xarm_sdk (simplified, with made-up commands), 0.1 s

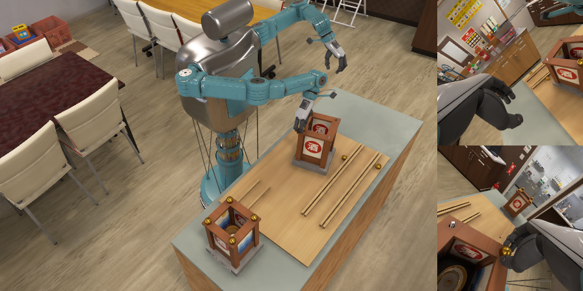R 460 25 1054, 0 0 -100, 4 -100 0, 17, tips 15 31 123, 24 65 125, 6 63 124. L 401 362 1154, 0 -1 -100, -100 0 0, 35, tips 15 -22 124, 24 -72 125, 6 -71 125. Base. Camera 986 -939 2101, -52 45 -73, 73 68 -10
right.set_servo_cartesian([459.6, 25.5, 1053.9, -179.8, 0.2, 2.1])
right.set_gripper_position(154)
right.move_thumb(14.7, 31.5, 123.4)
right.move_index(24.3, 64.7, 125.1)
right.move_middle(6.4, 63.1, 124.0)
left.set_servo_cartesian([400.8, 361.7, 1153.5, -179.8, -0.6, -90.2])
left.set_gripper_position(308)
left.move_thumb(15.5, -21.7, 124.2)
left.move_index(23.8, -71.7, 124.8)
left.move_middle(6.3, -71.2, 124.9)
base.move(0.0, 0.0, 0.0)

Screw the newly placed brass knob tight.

right.set_servo_cartesian([460.1, 23.8, 1054.0, -179.8, 0.2, 12.4])
right.set_gripper_position(167)
right.move_thumb(14.6, 30.4, 123.4)
right.move_index(24.4, 66.2, 125.1)
right.move_middle(6.4, 64.5, 124.0)
left.set_servo_cartesian([400.8, 360.9, 1154.3, -179.8, -0.6, -90.2])
left.set_gripper_position(306)
left.move_thumb(15.5, -21.1, 124.1)
left.move_index(23.8, -71.6, 124.8)
left.move_middle(6.3, -71.6, 125.0)
base.move(0.0, -0.1, 0.0)
